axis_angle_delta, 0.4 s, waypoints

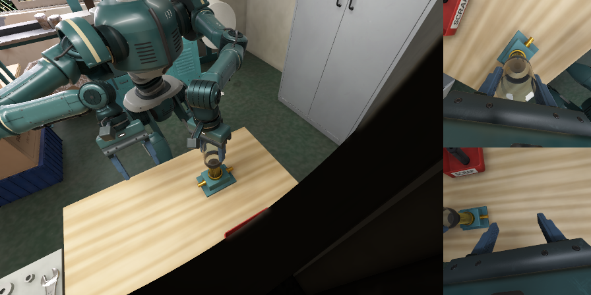R 391 -309 184, 45 -10 -89, -22 -98 -1, 75. L 488 -130 158, 0 1 -100, -99 -16 0, 58. Base. Camera 789 -369 622, -48 44 -76, 73 69 -6

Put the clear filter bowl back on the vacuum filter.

right position: 0.0 -0.2 0.0; rotation: -0.03 0.40 -0.92 0.5
left position: 0.1 -0.1 -0.6; rotation: -0.57 0.32 0.76 0.4; gripper: 5.1
base: 0.0 0.0 0.0
